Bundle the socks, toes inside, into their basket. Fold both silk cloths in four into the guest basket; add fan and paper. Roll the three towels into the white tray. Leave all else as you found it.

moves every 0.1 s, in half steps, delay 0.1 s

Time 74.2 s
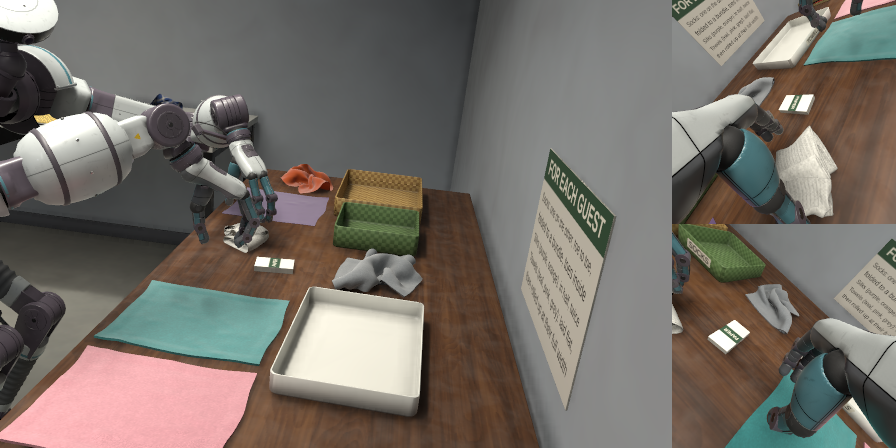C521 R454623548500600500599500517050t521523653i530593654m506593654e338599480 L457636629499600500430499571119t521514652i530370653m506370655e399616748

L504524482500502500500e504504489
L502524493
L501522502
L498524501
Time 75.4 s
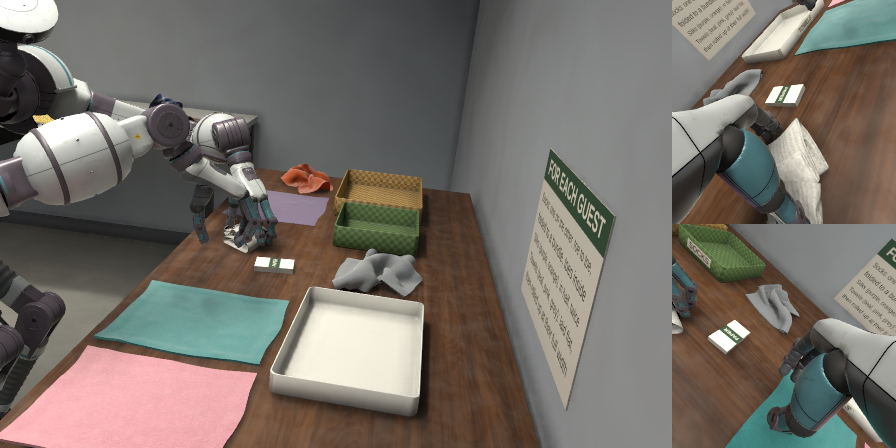C521 R454623548500600500599500517050t521523653i530593654m506593654e338599480 L458649626499600500431499572119t521514652i530370653m506370655e398622747

L500510500
L500508500
L500504500
hold
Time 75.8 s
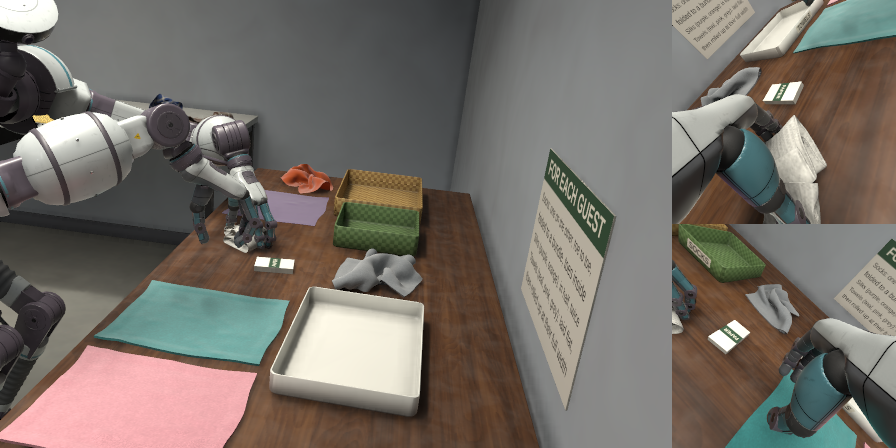C521 R454623548500600500599500517050t521523653i530593654m506593654e338599480 L458651626499600500431499572119t521514652i530370653m506370655e397622747

hold
L500500500
Lt500498501i500505501m500501500
Lt500495501i500509501m500505499
L500502500t500492502i500511501m500508500
Lt500490501i500511500m500510500
Lt500489500i500510500m500511500
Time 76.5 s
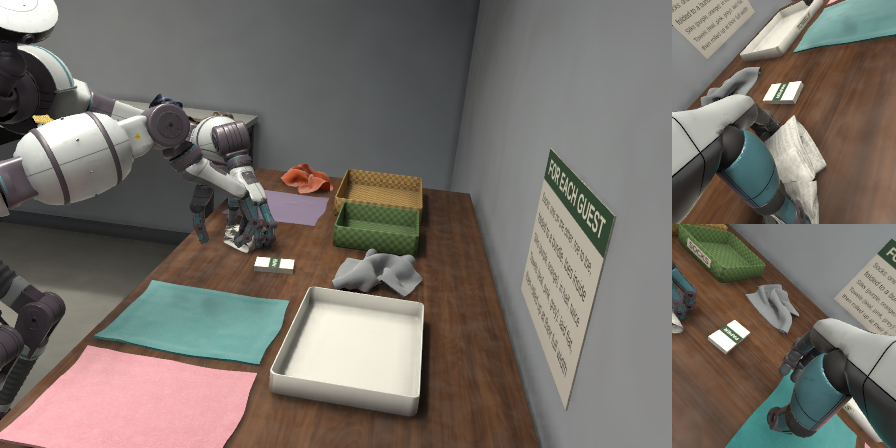C521 R454623548500600500599500517050t521523653i530593654m506593654e338599480 L458651626499600500431499572112t521510653i530379655m506375654e397622747

Lt500489500i500511500m500512500
Lt500490500i500511500m500511500
Lt500490500i500511500m500511500
Lt500489500i500511500m500511500
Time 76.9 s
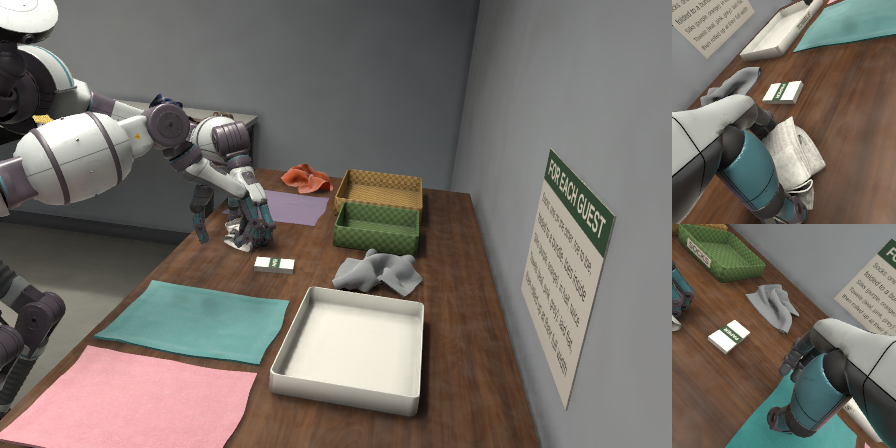C521 R454623548500600500599500517050t521523653i530593654m506593654e338599480 L458651626499600500431499572086t522497653i530392655m506388654e397623747

Lt500489500i500511500m500512500
Lt500489500i500505500m500511500
Lt500490500i500504500m500505500
Lt500497500i500502500m500505500
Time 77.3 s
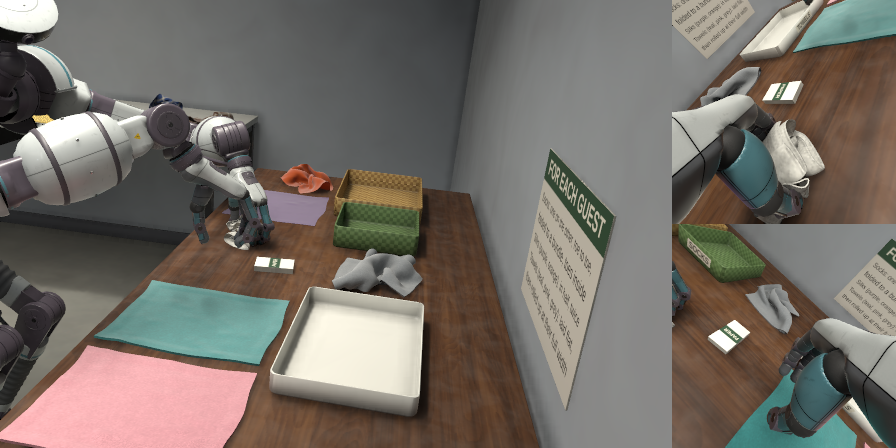C521 R454623548500600500599500517050t521523653i530593654m506593654e338599480 L458651626499600500431499572061t522485653i530405655m506402654e397623747

Lt500497500
Lt500501500m500501500
Lt500493499i500506499m500502499
Lt501484498i500511499m500505499
Lt501479497i500514498m500507499
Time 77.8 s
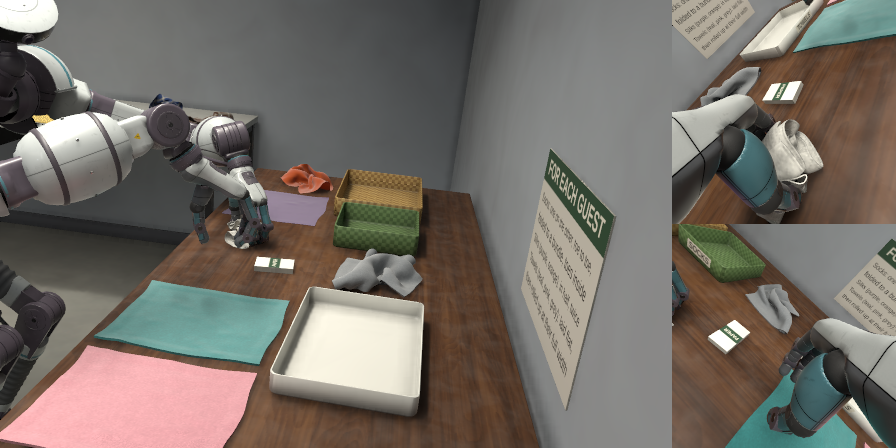C521 R454623548500600500599500517050t521523653i530593654m506593654e338599480 L458651626499600500431499572053t522480653i530407655m506406654e397623747

Lt500502501i500496501m500499501
Lt499510501i500490501
Lt499515502i500487501
Lt499507500
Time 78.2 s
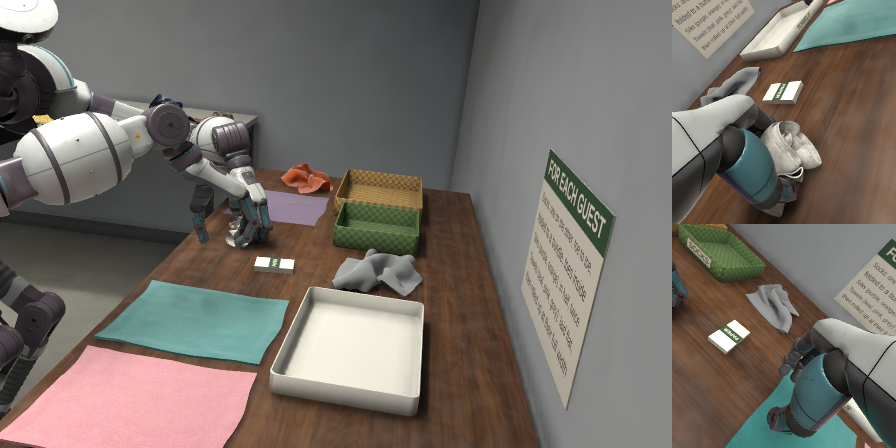C521 R454623548500600500599500517050t521523653i530593654m506593654e338599480 L458651626499600500431499572047t521475653i530408655m506407655e397623747

Lt500501500i500499500
Li500502500
Li500503500
Lt500499500
hold
hold
hold
Li500501500
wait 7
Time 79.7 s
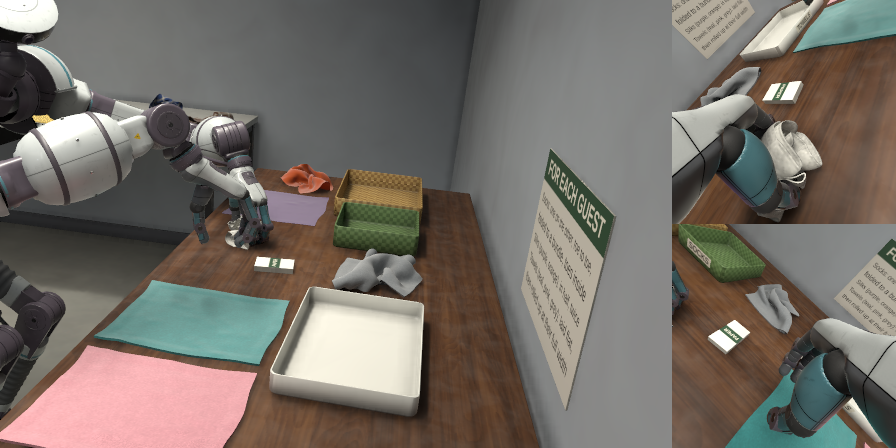C521 R454623548500600500599500517050t521523653i530593654m506593654e338599480 L458651626499600500431499572051t521478653i530407655m506407655e397623747

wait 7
Lt500497500i500504500m500504500
Lt500495500i500505500m500506500
Li500505500
Lt500495500i500506500m500506500
Lt500496500i500506500m500506500
Lt500496500i500506500m500506500
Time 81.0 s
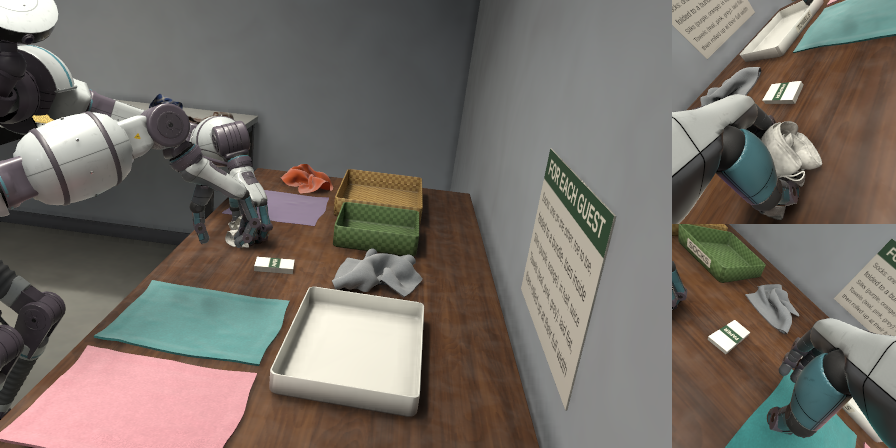C521 R454623548500600500599500517050t521523653i530593654m506593654e338599480 L458651626499600500431499572039t521473653i530413655m506414655e397623747

L500500500t500495500i500506500m500506500
Lt500495500i500506500m500506500
Lt500495500i500506500m500506500
Lt500494500i500507500m500506500
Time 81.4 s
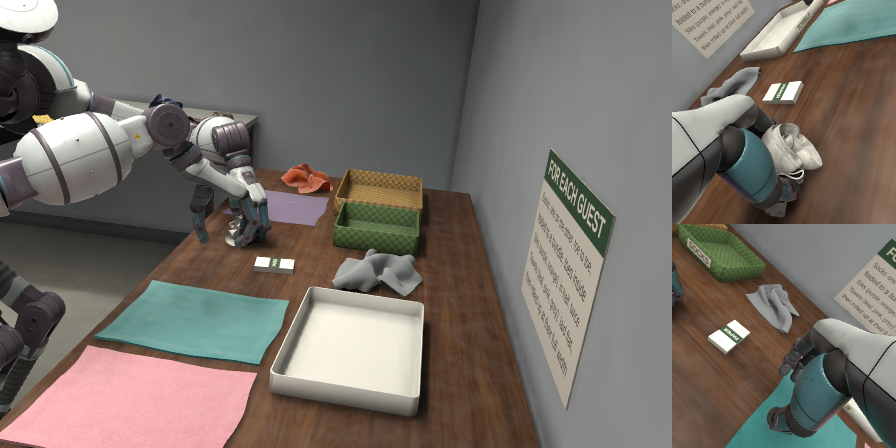C521 R454623548500600500599500517050t521523653i530593654m506593654e338599480 L458651626499600500431499572029t521469654i530420655m506420655e397623747

L500500500t500494499i500507499m500507499
Lt500493499i500508499m500507499
Lt500497499i500508499m500507499
Lm500506499
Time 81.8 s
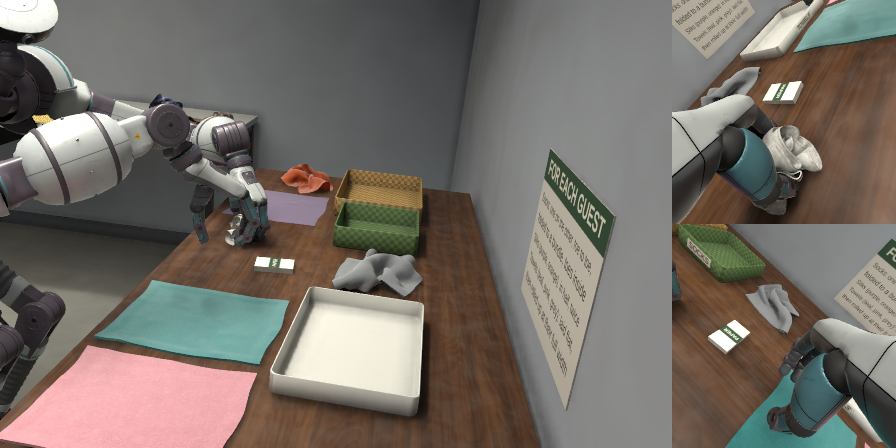C521 R454623548500600500599500517050t521523653i530593654m506593654e338599480 L458651626499600500431499572021t521467654i530425655m506426655e397622747

Li500507499m500507499
Li500508499m500507499
Lt501496499i500502499m500507499
Lm500507499
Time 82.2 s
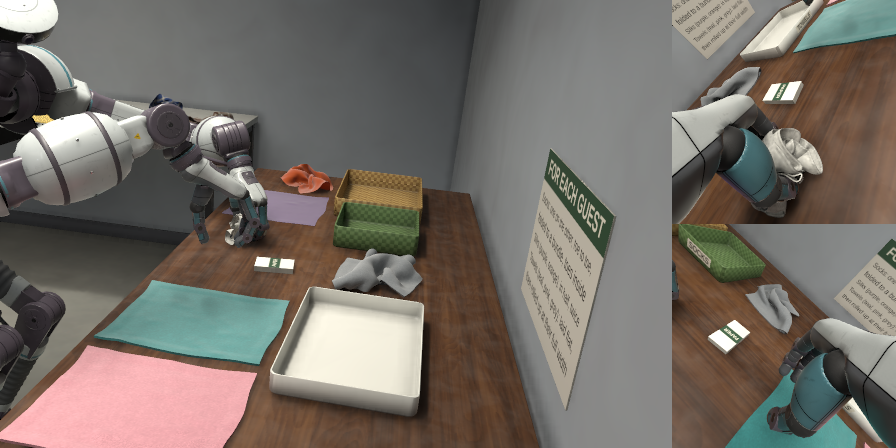C521 R454623548500600500599500517050t521523653i530593654m506593654e338599480 L458651626499600500431499572020t521470654i530429655m505430655e397622747

Lt501491499i500505499m501503499
Lt501487498i500508498m501503498
Lt501485497i500509497
Li499509497m500505497
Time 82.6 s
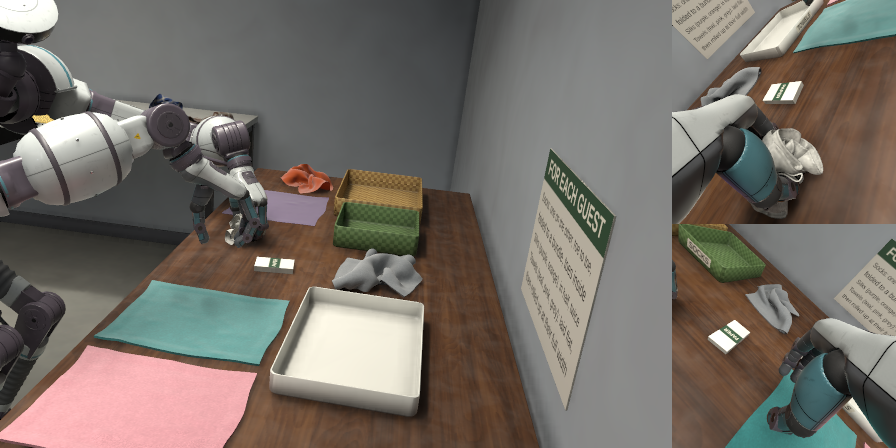C521 R454623548500600500599500517050t521523653i530593654m506593654e338599480 L458651626499600500431499572017t521469654i530432655m506432655e397622747

hold
Lt500493499i499502499m500503499
Lt501489498i500505498m500504498
Lt501486498i500506498
Li500507498m500505498
hold
Lt500493499i500502499m501502499
Lt501490498i500505498m501504498
Lt501493499i500503499m501503499
Lt501489498i500506498m500505498
Lt501485497i499508498m500506498
hold
Lt501485497
Lt501485497
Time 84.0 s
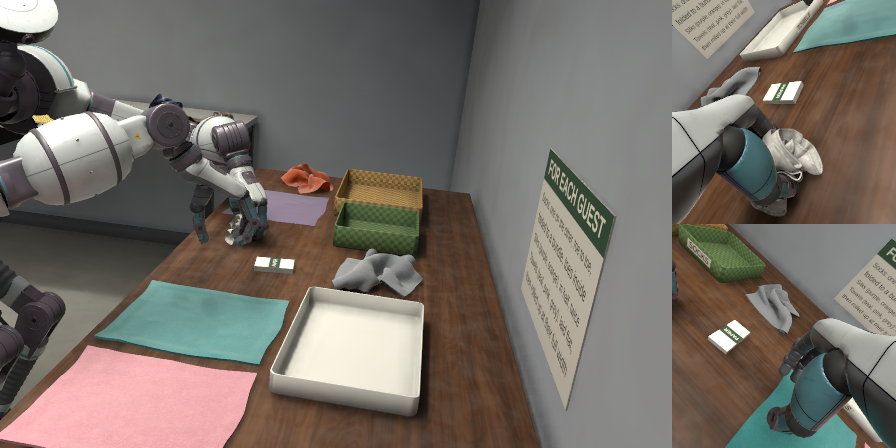C521 R454623548500600500599500517050t521523653i530593654m506593654e338599480 L458651626499600500431499572016t521468654i530431655m505431656e397622747

hold
Li500508497
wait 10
L500494500
L500488500
L500484500
L500486500
L500486500
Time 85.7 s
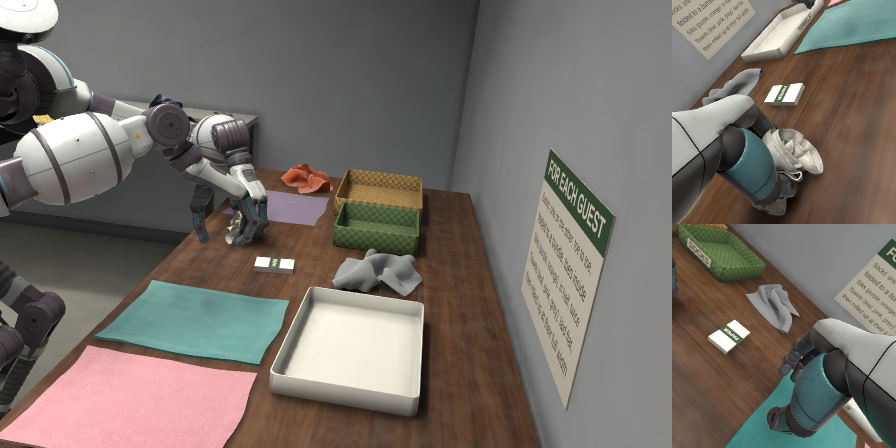C521 R454623548500600500599500517050t521523653i530593654m506593654e338599480 L458649626499600500431499572016t521468654i530431655m505431656e398621747

L500486500
L500484500
L500484500
L503480500
